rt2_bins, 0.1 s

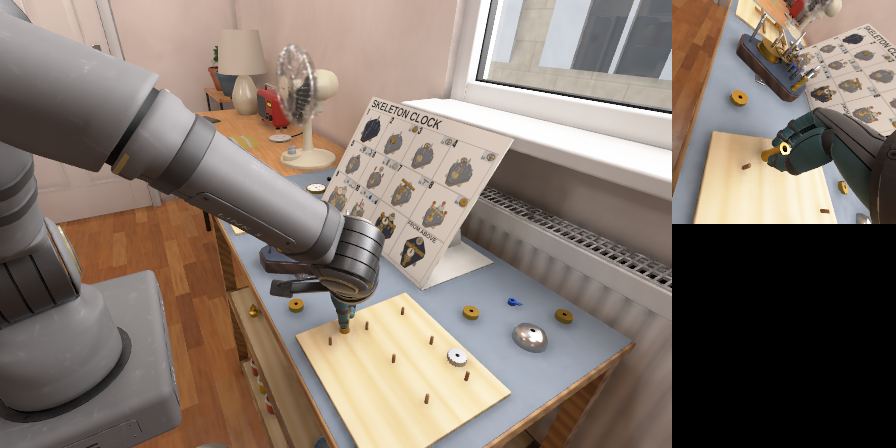R 425 -98 39, 0 0 -100, 61 79 0, 10, tips 13 27 105, 20 49 105, 5 49 105. Base. Camera 220 -437 428, 42 76 -50, 88 -48 1

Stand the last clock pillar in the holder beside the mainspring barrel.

0 128 128 130 128 128 128 255 128 128 128 128 128 128 128 128 128 128 128 128
